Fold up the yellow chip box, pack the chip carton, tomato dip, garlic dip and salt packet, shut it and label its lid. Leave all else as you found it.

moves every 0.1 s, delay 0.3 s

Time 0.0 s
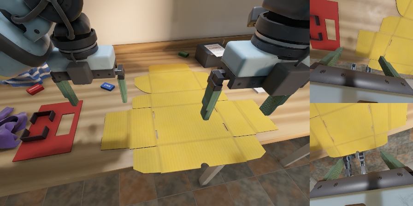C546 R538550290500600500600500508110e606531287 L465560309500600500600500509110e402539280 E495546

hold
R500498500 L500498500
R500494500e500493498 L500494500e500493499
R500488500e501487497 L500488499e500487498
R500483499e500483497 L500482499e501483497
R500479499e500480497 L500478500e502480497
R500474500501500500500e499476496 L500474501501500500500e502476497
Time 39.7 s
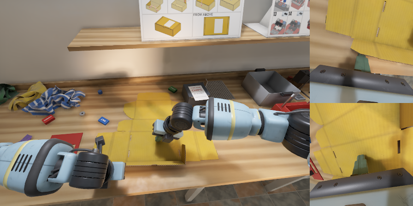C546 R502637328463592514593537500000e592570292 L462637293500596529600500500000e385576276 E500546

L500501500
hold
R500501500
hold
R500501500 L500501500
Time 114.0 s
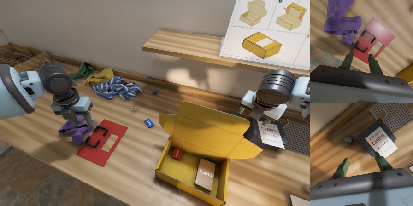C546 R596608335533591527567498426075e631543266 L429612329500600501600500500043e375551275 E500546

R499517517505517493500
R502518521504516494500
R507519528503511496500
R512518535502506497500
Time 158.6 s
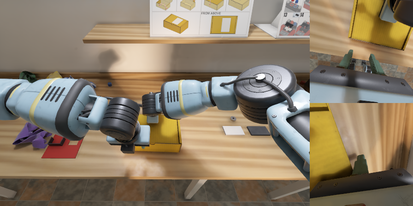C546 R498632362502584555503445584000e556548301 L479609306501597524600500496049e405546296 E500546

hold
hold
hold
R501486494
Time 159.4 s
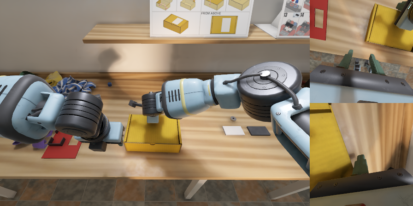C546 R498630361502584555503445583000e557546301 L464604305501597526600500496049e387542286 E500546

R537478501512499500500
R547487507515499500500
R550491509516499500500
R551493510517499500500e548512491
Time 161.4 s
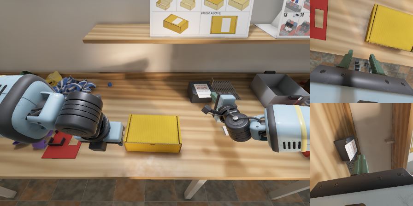C546 R565603366498521598500402521000e621551277 L464604305501597526600500496049e387541286 E500546

R499526503505500500500
R499516501
hold
hold
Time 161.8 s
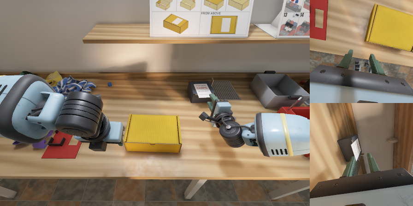C546 R566613367498515599499401515034e618557279 L464604305501597526600500496049e387542286 E500546

hold
R502509509500498500500
R503516518500497500500
R502515520500497500500
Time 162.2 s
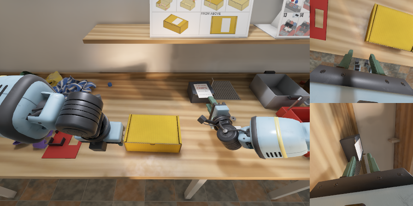C546 R565616368498514599499401514034e616561280 L464604305501597526600500496049e387542286 E500546

R500510520500497500500
R499506518e489502508
R499502517
R499500517
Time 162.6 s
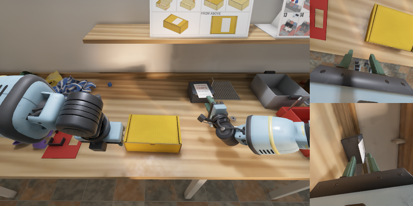C546 R566620374495513599499401513034e614564281 L464604305501597526600500496049e387542286 E500546

R499501515
R500500509
R500500503
hold
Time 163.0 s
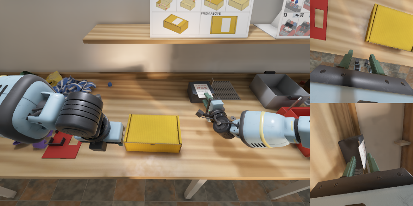C546 R566622383493514599499401514034e609565284 L464604305501597526600500496049e387542286 E500546

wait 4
R500500499
hold
hold
hold
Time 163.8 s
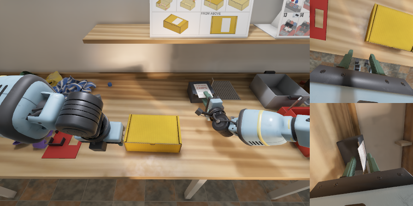C546 R566622384493514599499401514034e608565285 L464604305501597526600500496049e387542286 E500546

R500500500500500500466 L503501520501500500460
L507503540502500500460
L509504548502499500460e515501510
L509504548502499500472e518500511
L509504547e519501511
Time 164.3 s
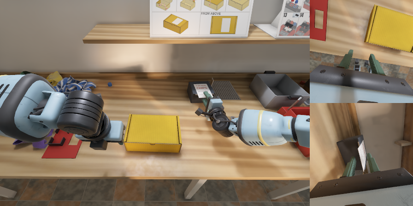C546 R566622384493514599499401514032e608565285 L465604309501596526600500496042e388542287 E500546

R500502500 L509505547502500500500
R500488498 L509504548
R500472496e512479498 L509503545502500500500
R498462493e514473497 L505501527
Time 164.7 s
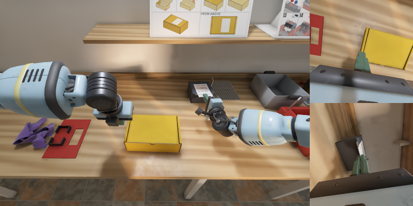C546 R566621384494513599499401513000e608565285 L468606327501596528600500497000e395543291 E500546

R494464489
R483474479500501500500
R472486468500502500500 L500499500
R466496462500502500500e495500504
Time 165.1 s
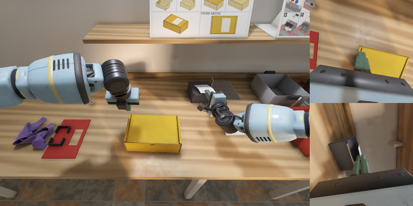C546 R565611382493514599499401514000e612558284 L472608347501595530600500497000e403545295 E500546

R465499460e489504507
R465501460500502500500e486508509
R464502460500502501500e482512511
R464502460500502501500e478515512
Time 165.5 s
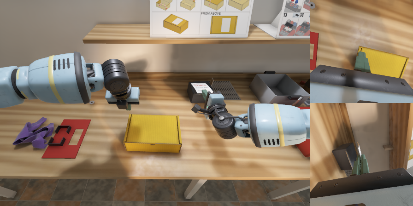C546 R555604369495514599499401514000e613554283 L472607347501595531600500497000e403545295 E500546

R464500460501502500500e475516512
R464501460501502500500e470519512
R465501460500502500500e467521511
R465501460500502500500e463522510
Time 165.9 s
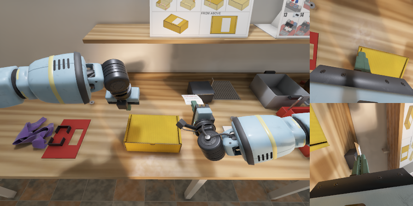C546 R539604351498514599500401514000e606558288 L472607347501595531600500497000e403544295 E500546

R465502461500502500500
R463504466500502500500e462536500
R462507472501502500500e466546491
R464511482e469544486
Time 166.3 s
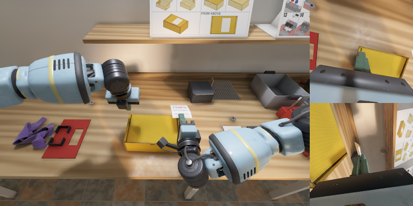C546 R523605334501514599500401514000e592567293 L472608347501595531600500497000e403545295 E500546

R466513492e473535485
R479509498500500500500e484520490
R493503499
hold
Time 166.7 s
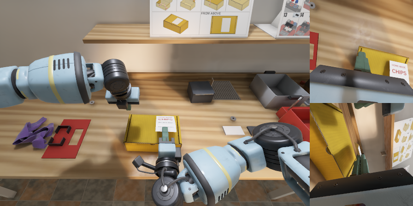C546 R507608321503514599500401514000e577585290 L472607347501595531600500497000e404544295 E500546

hold
hold
hold
hold
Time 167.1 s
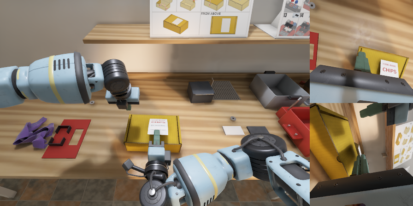C546 R501611321503514599500401514000e572590287 L472608347501595531600500497000e403545295 E500546

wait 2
R500504502 L519503497
R500508504500499500500e504508495 L539506495e531502512
R501509503e505511492 L548507495e539503513
R501509501e503510492 L547507495e540504510
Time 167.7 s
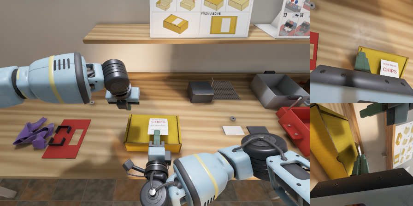C546 R502611321503514599500401514000e573590287 L472608347501595531600500497000e404545295 E500546

R499508500e502509492 L543509495
R499509500e502510492 L536514496
R500508501e502509493 L526519498
R501508500e502509493 L516522499
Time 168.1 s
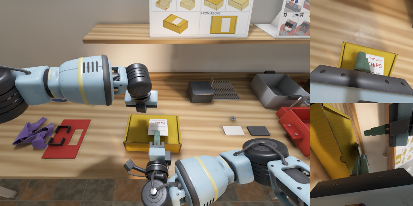C546 R501614322502514599500401514000e574593285 L490610345501595531600500497000e419546300 E500546

R500505500 L507515499
hold
hold
hold
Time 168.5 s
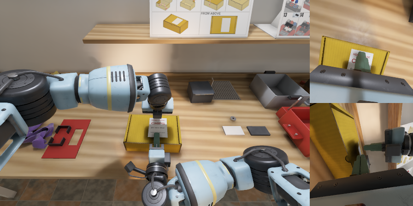C546 R501618322502514599500401514000e575597281 L502618344501595530600500497000e431551301 E500546

L500501500
L500502500
L500503500
L500504500
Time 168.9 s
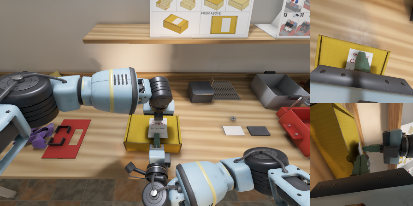C546 R502618322502514599500401514000e575598281 L503619344501595531600500497000e431551301 E500546

L500504500
L500504500
L500504500
L500504500
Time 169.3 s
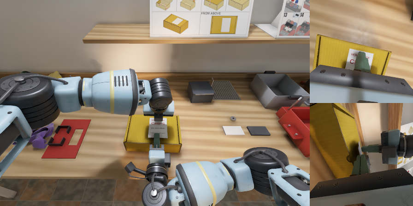C546 R501618322502514599500401514000e575598281 L503621344501595531600500497000e432552301 E500546

L500505500
hold
hold
R500498498500501500514e500503497
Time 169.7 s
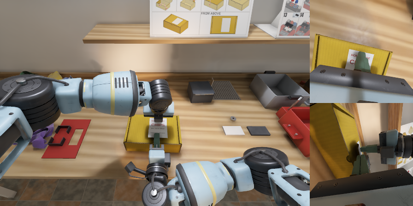C546 R502618322502514599500401514000e575598281 L503622344501595531600500497000e432553301 E500546

R500496495e501506494
R501495489e501511490
R501496485e501515486
R500497480e500517483
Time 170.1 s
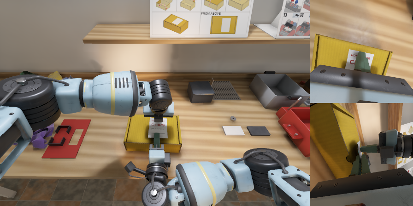C546 R502618322503514599501401514011e575598281 L503622344501595531600500497000e432553301 E500546

R500500477e499519480
R499514482e500522474
R499526491e502523470
R501525503e503517475 L499503500
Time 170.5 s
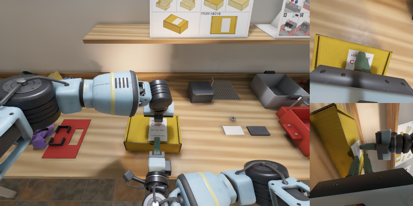C546 R502616314503514599500401514014e576604275 L503622344501595531600500497000e432553301 E500546

R501518512e503510484
R500508510500500500500e501504493 L500504501
R500503503
hold
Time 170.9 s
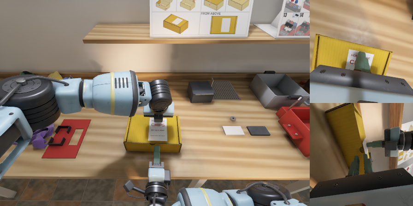C546 R501626312503514599500401514014e576613263 L503622344501595531600500497000e432553301 E500546

hold
L499504499
L499504494
L499504487
L499504482
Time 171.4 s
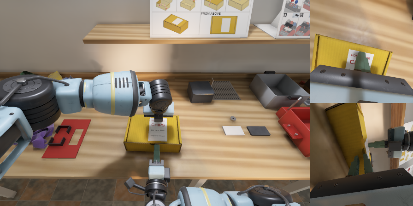C546 R501627313503514599500401514014e577614262 L503622344501595531600500497000e432553302 E500546

L499504481
L500504481
L500504481
L499504481
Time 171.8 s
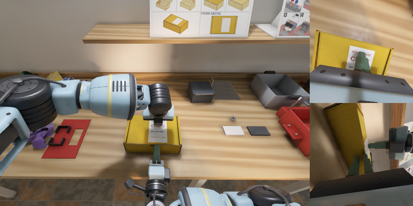C546 R501627313503514599500401514014e577614262 L503622339501595532600500497000e430553301 E500546

L499504481
L499504481
L500503483
L500503482
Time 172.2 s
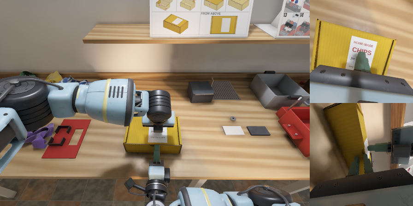C546 R501627313503514599500401514014e576614262 L503622333501595532600500497000e428554301 E500546

L499503482
L499503483
L500502484
L500502489
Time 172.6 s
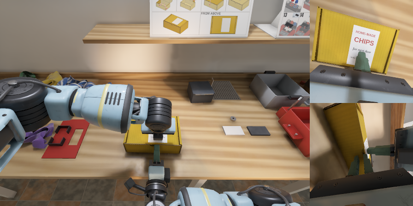C546 R501627313503514599500401514014e576614262 L502622324501595532600500497000e427554301 E500546

hold
hold
hold
R508488493495500500486 L492488505
